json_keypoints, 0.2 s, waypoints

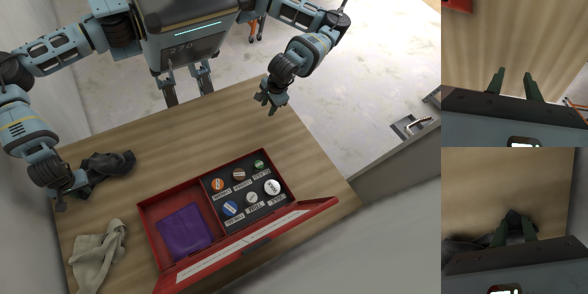R 427 -569 834, 1 0 -100, 0 -100 0, 29. L 438 161 929, -1 0 -100, -100 0 1, 41. Base. Camera 838 -279 1690, -38 24 -89, 44 90 5
{"right": {"points": [426.0, -568.1, 953.7, 427.4, -543.9, 833.6, 427.3, -593.2, 833.8]}, "left": {"points": [438.9, 160.7, 1048.6, 407.7, 160.9, 928.8, 468.4, 160.8, 928.4]}, "base": [0.0, 0.0, 0.000]}

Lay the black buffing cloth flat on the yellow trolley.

{"right": {"points": [426.0, -568.1, 951.7, 427.4, -547.4, 831.6, 427.3, -589.7, 831.8]}, "left": {"points": [439.4, 160.3, 1048.5, 408.2, 160.6, 928.7, 468.8, 160.4, 928.3]}, "base": [0.0, -0.1, 0.000]}
